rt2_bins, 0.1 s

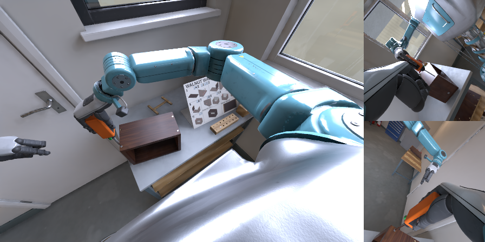R 442 60 1129, 6 13 -99, 36 92 14, 38, tips 10 12 127, 23 65 129, 3 64 135. L 480 245 1089, 9 -36 -93, 32 89 -32, 0, tips 21 -44 81, 17 -48 124, 6 -43 74. Base. Head -34 52. Camera 96 -42 1468, 51 -34 -79, -55 -83 0

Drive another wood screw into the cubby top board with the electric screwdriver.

0 128 128 128 128 128 128 194 128 128 128 128 128 128 128 128 128 128 128 128 128 128 128 255 128 128 128 128 128 128 128 128 128 128 128 128 128 128
